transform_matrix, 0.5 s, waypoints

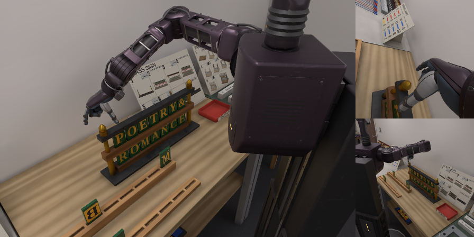R 519 -143 262, 0 1 -100, 99 17 0, 60, tips 13 -11 103, 13 88 103, 5 36 66, -8 34 55, -18 33 50. Base. Camera 187 470 729, 10 -81 -58, -99 -12 -1
matrix: -0.168 0.986 -0.004 0.519 0.986 0.168 0.005 -0.143 0.006 -0.003 -1.000 0.262; gripper: 0.060; thumb: 0.013 -0.011 0.103; index: 0.013 0.088 0.103; middle: 0.005 0.036 0.066; ring: -0.008 0.034 0.055; little: -0.018 0.033 0.050
base: 0.000 0.000 0.000

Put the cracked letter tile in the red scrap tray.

matrix: -0.215 0.976 -0.005 0.499 0.977 0.215 0.002 -0.135 0.003 -0.005 -1.000 0.271; gripper: 0.051; thumb: 0.012 -0.005 0.104; index: 0.012 0.080 0.105; middle: 0.005 0.037 0.063; little: -0.018 0.033 0.049
